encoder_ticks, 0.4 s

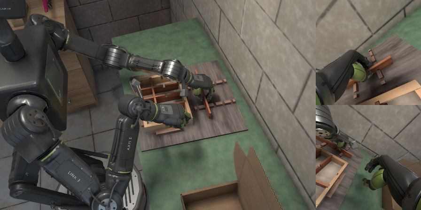R joints 34 33 -30 129 24 -97 47, 468 -158 174, 14 10 -98, 99 0 15, 26, tips 15 26 124, 24 67 125, 6 68 125, -10 41 65, -21 39 59. L joints 46 5 -47 73 6 -71 45, 624 18 52, 12 -2 -99, -99 1 -12, 2, tips 15 -37 124, 24 -53 125, 5 -54 125, -10 -40 61, -20 -39 55. Torso joints 450. Base. Camera 389 -744 1021, 3 62 -78, 98 -17 -10
2432,2426,1702,3520,2326,944,2585,26,15,26,124,24,67,125,6,68,125,-10,41,65,-21,39,59,2576,2099,1515,2883,2114,1239,2564,2,15,-37,124,24,-53,125,5,-54,125,-10,-40,61,-20,-39,55,450,0,0,2048

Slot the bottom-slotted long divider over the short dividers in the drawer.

2432,2426,1702,3521,2326,944,2585,26,15,26,124,24,68,125,6,68,125,-10,41,65,-21,39,59,2628,2101,1512,2925,2141,1151,2550,0,17,-59,115,21,-41,120,5,-44,119,-10,-41,58,-21,-40,52,450,0,0,2048
